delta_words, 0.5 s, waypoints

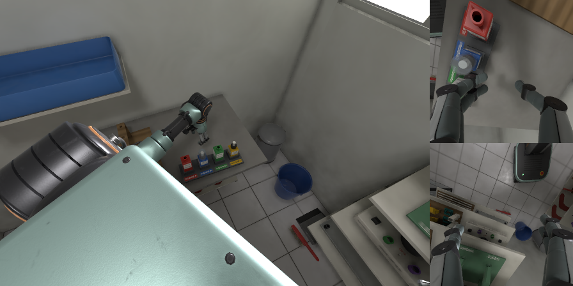R 516 507 -84, 0 100 0, -77 0 64, 126, tips 0 -75 146, 12 74 147, -12 74 147. L -86 702 528, -13 99 11, -64 -17 75, 46, tips 0 32 145, 12 -31 146, -12 -31 146. Base. Head 40 55. Camera 875, 0 82 57, 100 0 0

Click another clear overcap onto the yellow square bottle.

R right 0i500500500m500500500 L left 190 up 6 near 3 tipaway 11 ccw 26 tipleft 11 open 1t500501500i500500500m500499500 B500500500 E499500
